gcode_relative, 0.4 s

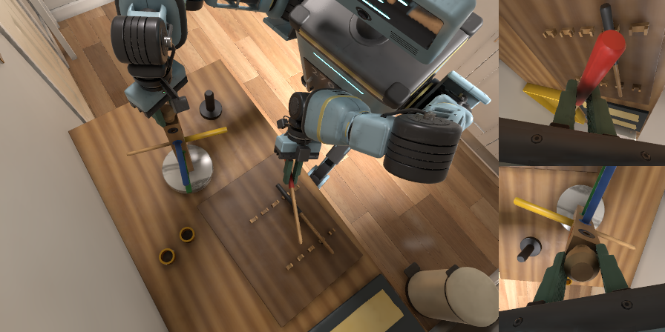R 563 -163 348, 1 2 -100, 98 18 2, 35. L 391 98 144, 51 41 -76, -79 58 -21, 14. Base. Camera 692 192 925, -29 -24 -93, -73 68 5

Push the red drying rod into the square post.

T1 G91 G1 X0.0 Y0.0 Z0.0 A0.0 B0.0 C0.0 S25.4
T2 G91 G1 X10.6 Y-59.2 Z56.6 A-1.2 B-0.1 C-27.9 S0.0
